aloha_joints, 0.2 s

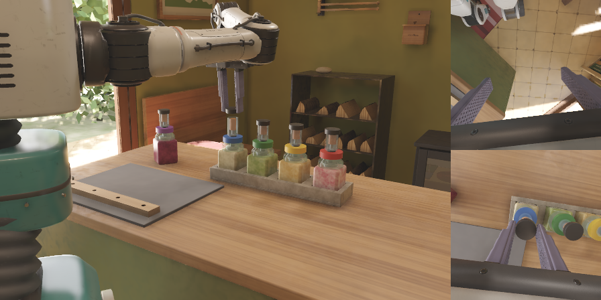R joints 95 71 -82 67 -98 98 47, 474 -592 217, 6 -8 -99, -79 -61 0, 37. L joints -28 134 52 127 129 -79 63, 317 197 289, 0 0 -100, 0 100 0, 128. Torso joints 385. Base. Camera -701 -144 439, 91 -33 -27, -34 -94 0
[-0.488, 2.333, 0.916, 2.217, 2.254, -1.379, 1.097, 1.00, 1.655, 1.245, -1.429, 1.176, -1.713, 1.719, 0.827, 0.29, 0.385, 0.000, 0.000, 0.000]

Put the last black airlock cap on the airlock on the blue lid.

[-0.489, 2.334, 0.916, 2.216, 2.254, -1.378, 1.097, 1.00, 1.619, 1.342, -1.439, 1.406, -1.788, 1.613, 0.956, 0.25, 0.385, 0.000, 0.000, 0.000]
